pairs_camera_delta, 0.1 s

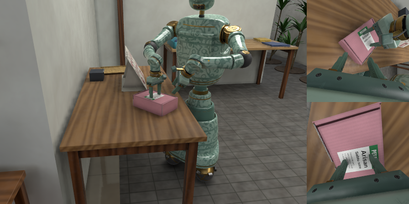R 12 -48 1509, 0 92 38, -65 29 -70, 66. L 119 -83 1384, -46 57 69, 7 -75 66, 60. Base. Camera 641, 1 -92 -40

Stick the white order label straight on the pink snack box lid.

R: position x=-1 y=+3 z=+2 rotation rx=+0.4 ry=+0.2 rz=+0.1 grip=+1 | L: position x=-1 y=+1 z=-1 rotation rx=-0.1 ry=+0.1 rz=-0.1 | base forward=+0 left=+0 turn_left=+0.0
